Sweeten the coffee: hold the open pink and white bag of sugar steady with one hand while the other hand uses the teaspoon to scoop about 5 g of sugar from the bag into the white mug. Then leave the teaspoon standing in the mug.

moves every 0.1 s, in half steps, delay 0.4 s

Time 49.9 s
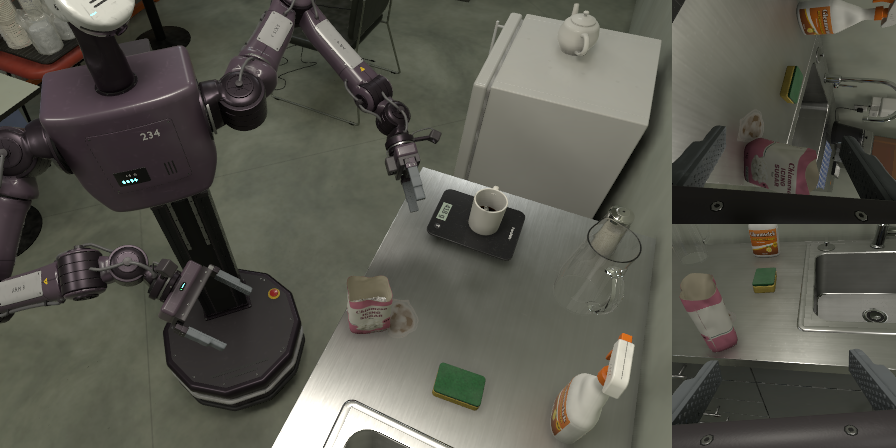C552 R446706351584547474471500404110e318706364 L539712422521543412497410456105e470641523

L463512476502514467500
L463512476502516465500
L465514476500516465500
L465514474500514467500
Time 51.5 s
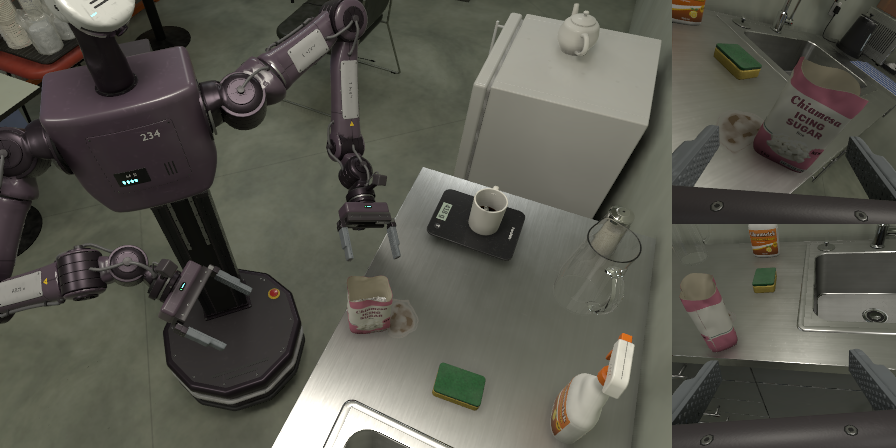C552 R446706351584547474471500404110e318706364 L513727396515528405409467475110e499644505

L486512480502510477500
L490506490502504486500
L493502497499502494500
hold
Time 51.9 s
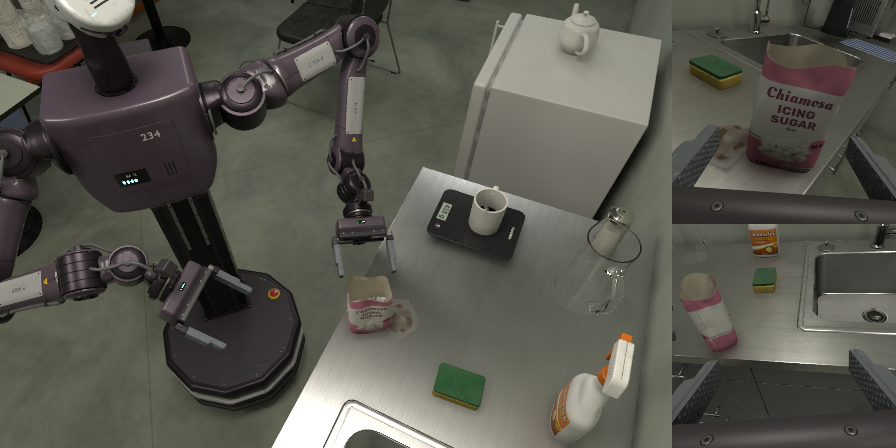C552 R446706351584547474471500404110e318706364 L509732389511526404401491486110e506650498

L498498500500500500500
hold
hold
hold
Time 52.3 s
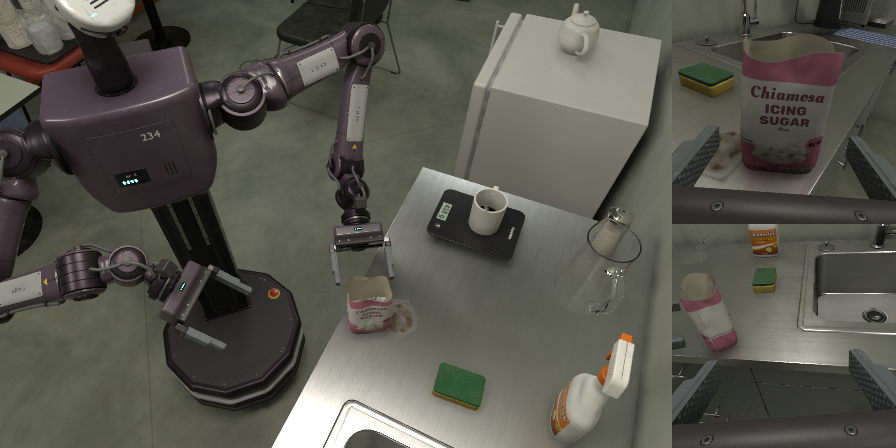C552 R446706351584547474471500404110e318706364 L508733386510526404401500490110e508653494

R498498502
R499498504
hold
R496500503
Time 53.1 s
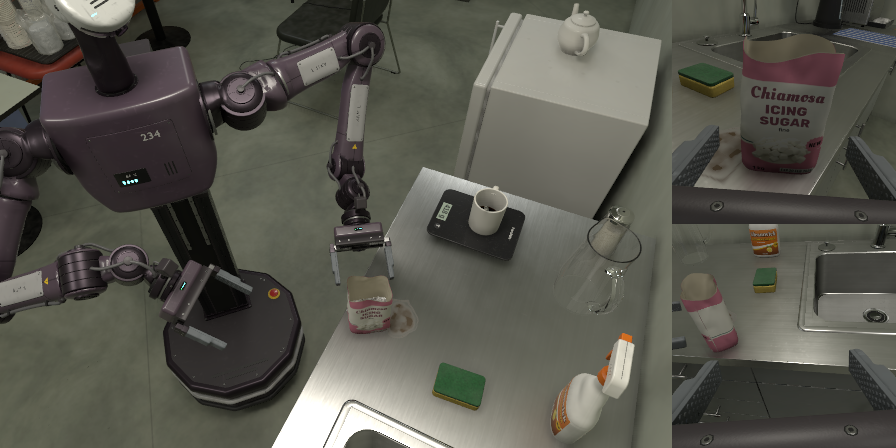C552 R447706351584547474471500404110e318706364 L508733386510526404401500490110e509653494

L499502472
L501504461
L503506457
L502506455
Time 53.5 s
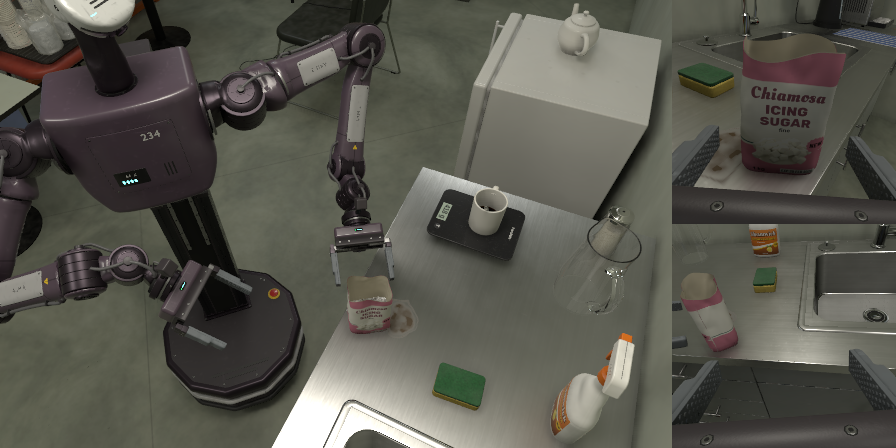C552 R446706351584547474471500404110e318706364 L508733385510526404401500490110e509653494

L500504455
L499504460
L499504470
L499500482
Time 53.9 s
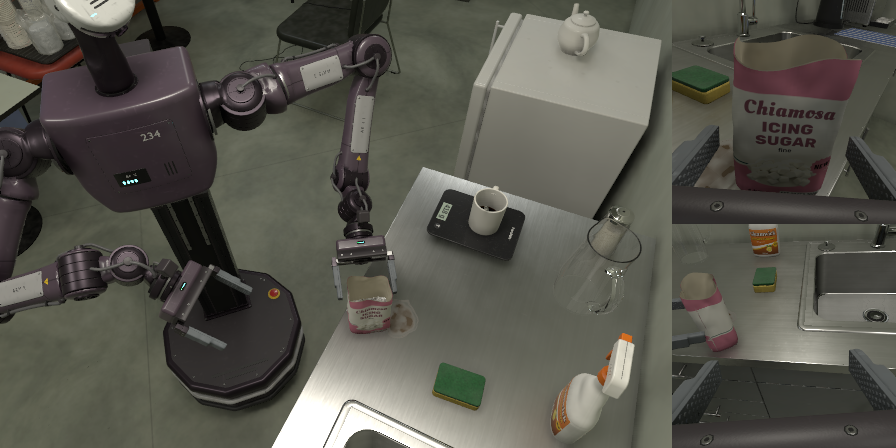C552 R446706351584547474471500404110e318706364 L509735377510526404401500490110e512657489

L499498492
hold
hold
hold
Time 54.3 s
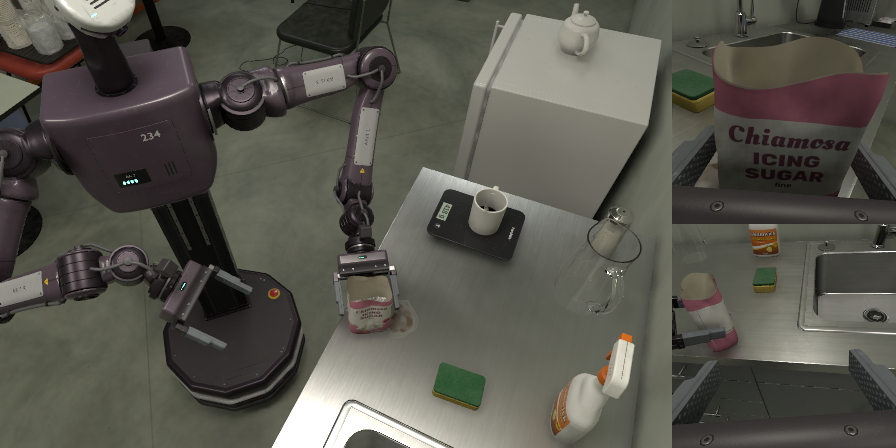C552 R446706351584547474471500404110e318706364 L510736368510526404401500490110e515660482

L498498502500500500471
hold
hold
hold
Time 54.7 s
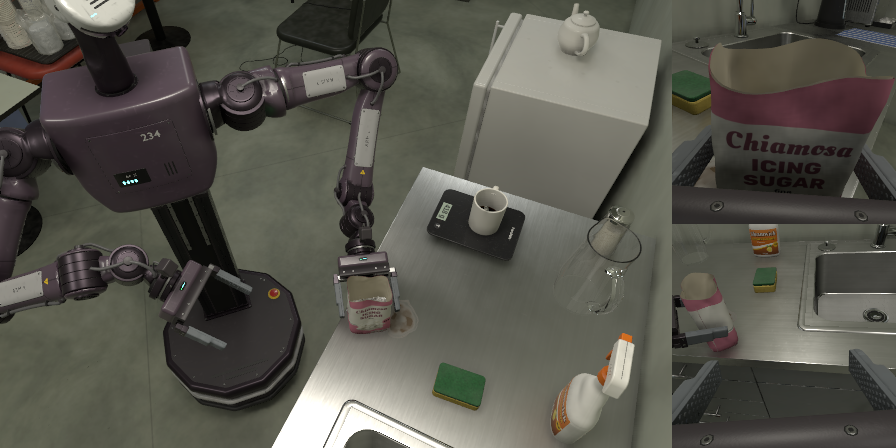C552 R446706351584547474471500404110e318706364 L510736368510526404401500490110e515661481

hold
hold
hold
hold
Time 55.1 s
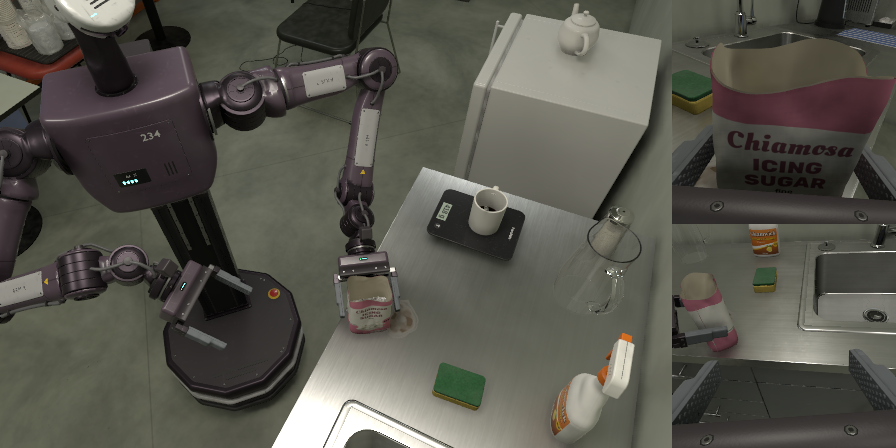C552 R446706351584547474471500404110e318706364 L510736368510526404401500490110e515661481

hold
hold
hold
L498498500500500498494
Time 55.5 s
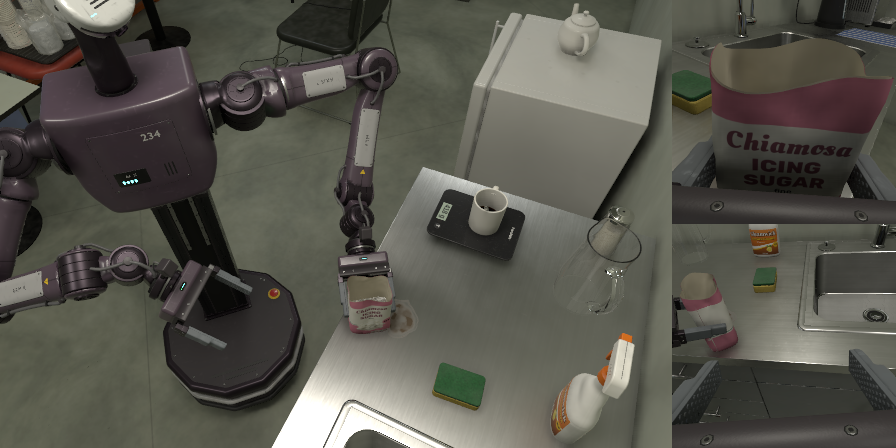C552 R446706351584547474471500404110e318706364 L510736368510526404401500490089e515661481

hold
hold
hold
hold
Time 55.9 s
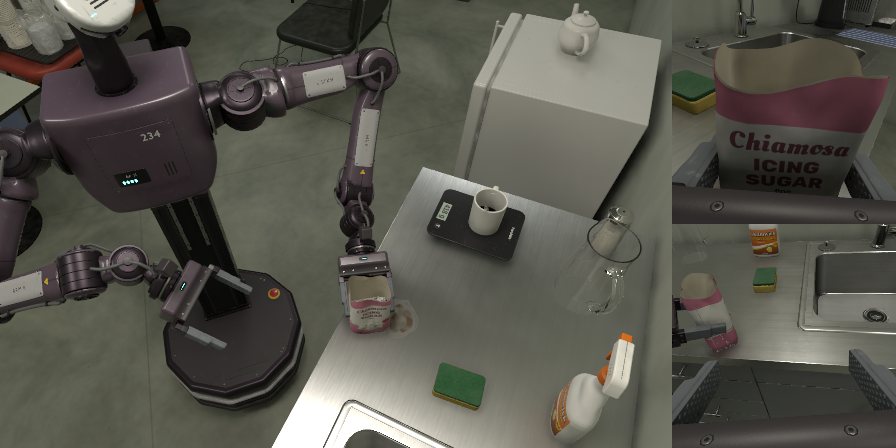C552 R446706351584547474471500404110e318706364 L510736368510526404401500490086e515661481

hold
L498492500
L498484500
L502468500
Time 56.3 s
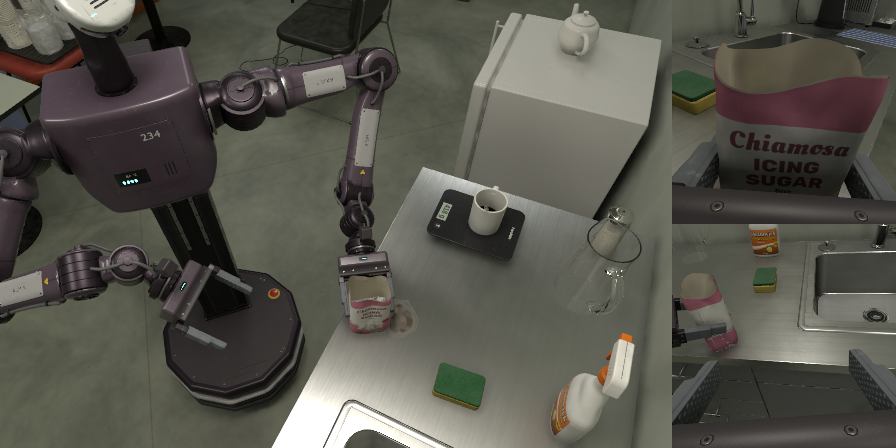C552 R446706351584547474471500404110e318706364 L510736368510526404401500490086e515661481

L510456498498496500500
L537460492498484500500
L568470484498472498500
L587480477498468498500
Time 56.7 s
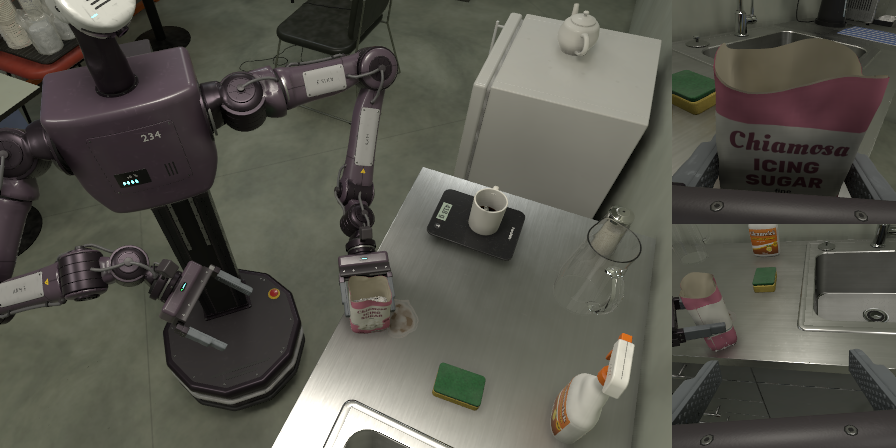C552 R447707351584547474471500404110e318706364 L510736368510527404401500490086e515660482

L591488476498468500500
L592490478498466500500
L588492481498466498500
L588492481498466498500
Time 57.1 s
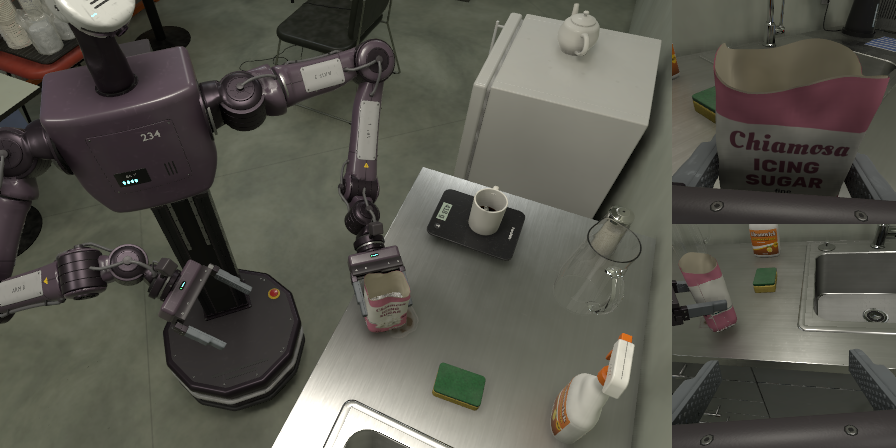C552 R446706351584547474471500404110e318706364 L522729365524526407403500475086e514659485

L590492480500466498500
L590494478500466498500
L588498481498466500500
L588498481498466500500
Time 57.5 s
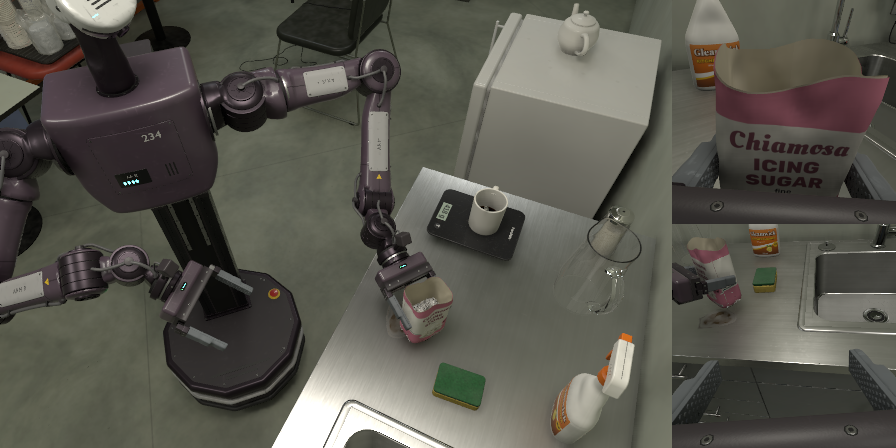C552 R447706351584547474471500404110e318706364 L543729360547526415412500452086e516661478

L584498483500468498500e508510438
L569502486500474498500
L547508492500480498500
L522516498
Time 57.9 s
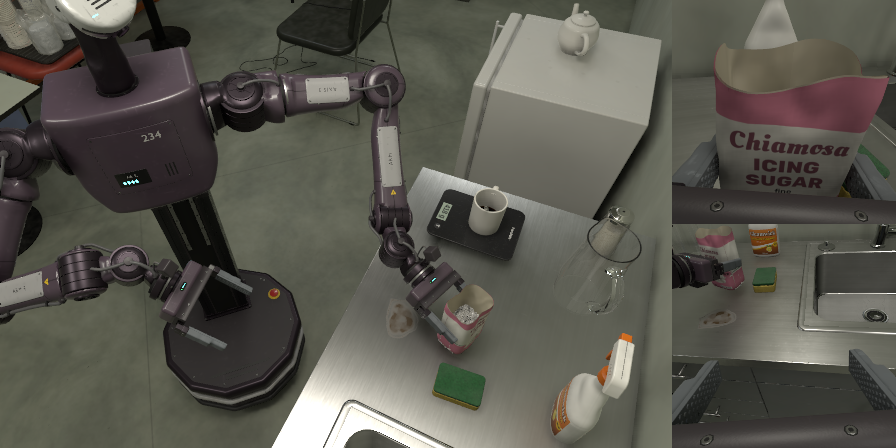C552 R447706351584547474470500404110e318706364 L563730355567526430428499431086e519665469

L504514501
L499510504
L497504505
hold
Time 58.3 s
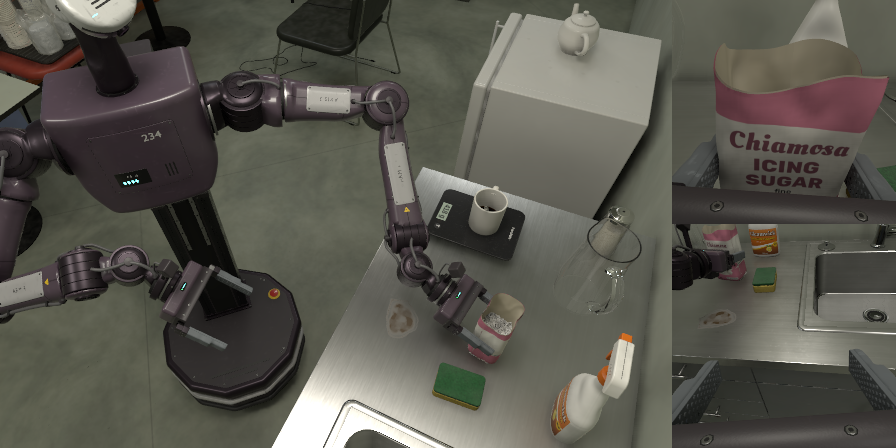C552 R447706351584547474471500404110e318706365 L577733352578526443441500419086e520667457

L496496503500498500500
hold
hold
hold
